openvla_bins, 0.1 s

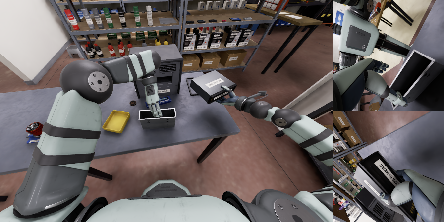R 280 -116 577, -47 -83 29, -17 40 90, 47, tips 13 25 103, 25 85 105, 4 85 105, -11 85 103. L -51 -15 532, 25 56 79, -8 -80 60, 81, tips 13 11 103, 17 -88 105, 3 -90 106, -11 -90 102. Base. Camera 568, 0 -61 -79

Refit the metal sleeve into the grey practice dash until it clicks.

128 128 128 128 128 128 101 128 128 128 128 128 128 128 128 128 128 128 128 127 128 127 131 133 130 255 128 128 128 128 128 128 128 128 128 128 128 128 128 128 128
